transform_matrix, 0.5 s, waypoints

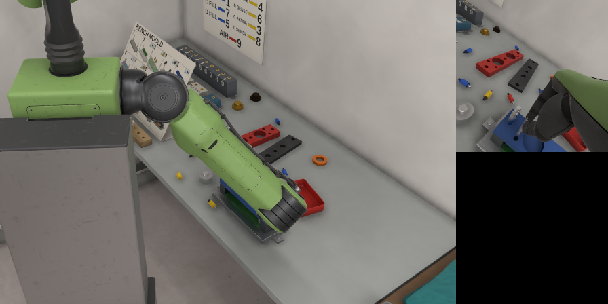R 353 -346 133, 15 5 -99, 69 -72 7, 0, tips 15 38 124, 16 55 126, 7 45 63, -10 43 55. Base. Camera -831 -205 1085, 79 -8 -60, -9 -100 2
matrix: 0.709 0.689 0.153 0.353 0.690 -0.722 0.051 -0.346 0.145 0.070 -0.987 0.133; gripper: 0.000; thumb: 0.015 0.038 0.124; index: 0.016 0.055 0.126; middle: 0.007 0.045 0.063; ring: -0.010 0.043 0.055
base: 0.000 0.000 0.000

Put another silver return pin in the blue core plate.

matrix: 0.780 0.615 0.118 0.351 0.612 -0.788 0.063 -0.344 0.132 0.023 -0.991 0.121; thumb: 0.016 0.049 0.120; index: 0.018 0.042 0.121
